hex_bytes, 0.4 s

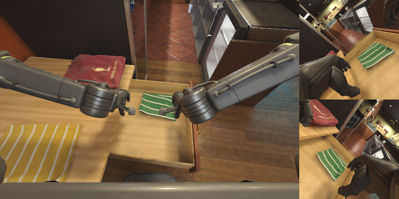R 103 426 257, 0 100 -1, 3 1 100, 54, tips 13 6 105, 18 72 106, 3 73 105, -10 73 102, -23 75 92. L -99 426 268, 1 100 0, -14 0 -99, 54, tips 13 -6 105, 18 -72 105, 3 -73 105, -11 -73 102, -23 -75 92. Base. Head 0 54. Camera 1327, 0 81 58, 100 0 0

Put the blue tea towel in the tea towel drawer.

8028007FF80080080054C8008008008008008008008008008008008008008008007FE80180080080080055380080080080080080080080080080080080080080080072587A9CB800800
